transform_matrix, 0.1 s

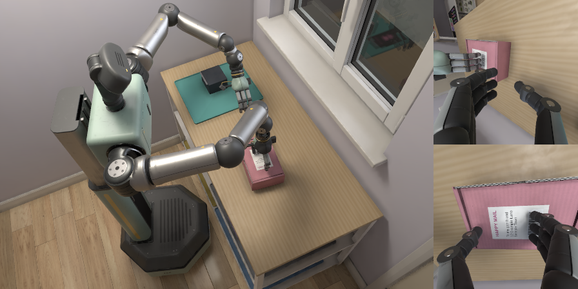R 577 -15 862, 2 -8 -100, -17 98 -8, 85, tips 0 -52 145, 23 50 147, 0 51 146, -23 50 147. L 529 238 924, 10 -64 -76, -11 75 -65, 30, tips 0 25 145, 23 -23 147, 0 -23 147, -23 -23 146. Base. Camera 396 -811 2202, -1 56 -83, 99 -9 -7
right matrix: -0.985 -0.169 0.018 0.577 -0.170 0.982 -0.078 -0.015 -0.004 -0.080 -0.997 0.862; gripper: 0.085; thumb: 0.000 -0.052 0.145; index: 0.023 0.050 0.147; middle: 0.000 0.051 0.146; ring: -0.023 0.050 0.147
left matrix: -0.988 -0.115 0.099 0.529 -0.152 0.754 -0.639 0.238 -0.001 -0.647 -0.763 0.924; gripper: 0.030; thumb: 0.000 0.025 0.145; index: 0.023 -0.023 0.147; middle: 0.000 -0.023 0.147; ring: -0.023 -0.023 0.146
base: 0.000 0.000 0.000

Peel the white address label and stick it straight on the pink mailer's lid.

right matrix: -0.986 -0.168 0.017 0.575 -0.169 0.982 -0.081 -0.004 -0.003 -0.083 -0.997 0.851; thumb: 0.000 -0.053 0.145; middle: 0.000 0.050 0.147; ring: -0.023 0.051 0.147
left matrix: -0.988 -0.114 0.100 0.528 -0.152 0.755 -0.638 0.238 -0.002 -0.646 -0.763 0.924; index: 0.023 -0.023 0.146; middle: 0.000 -0.023 0.146; ring: -0.023 -0.022 0.146
